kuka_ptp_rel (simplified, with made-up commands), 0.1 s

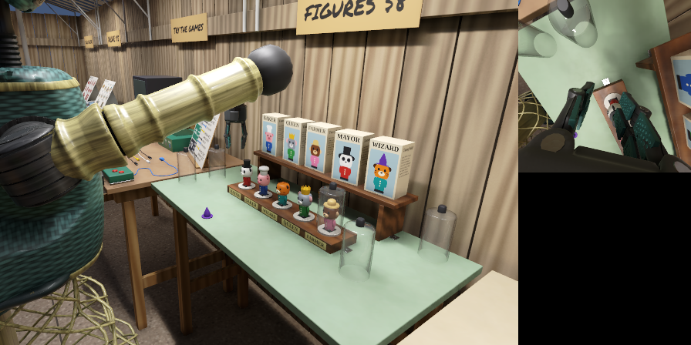R joints 110 8 77 87 111 82 21, 717 193 189, -1 -1 -100, 81 -59 0, 45. Torso joints 542. Base. Camera 94 -955 505, 51 80 -32, 85 -53 2

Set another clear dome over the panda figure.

PTP_REL {A1 -0.49, A2 -2.25, A3 0.90, A4 -2.27, A5 -0.13, A6 0.80, A7 0.35}
SET_torso({t1 -1.1})
